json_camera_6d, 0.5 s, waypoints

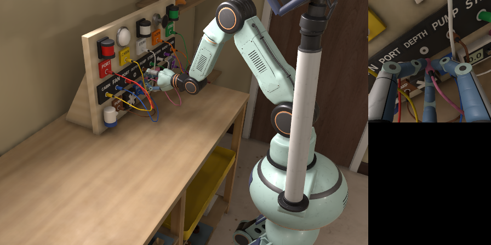R -163 -194 1546, -83 -15 54, 39 53 75, 7, tips 0 -13 144, 9 6 143, -9 6 144. Base. Camera 877, 4 -83 -56
{"arm": {"position": [-0.163, -0.194, 1.546], "rotation": [0.402, -0.832, 0.382, 0.392, 0.534, 0.749], "gripper": 0.007, "thumb": [0.000, -0.013, 0.144], "index": [0.009, 0.006, 0.143], "middle": [-0.009, 0.006, 0.144]}, "base": [0.000, 0.000, 0.000]}

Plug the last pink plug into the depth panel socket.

{"arm": {"position": [-0.180, -0.199, 1.554], "rotation": [0.391, -0.836, 0.385, 0.411, 0.532, 0.740], "gripper": 0.032, "thumb": [0.000, 0.014, 0.124], "index": [-0.025, -0.014, 0.110], "middle": [0.025, -0.014, 0.110]}, "base": [0.000, 0.000, 0.000]}
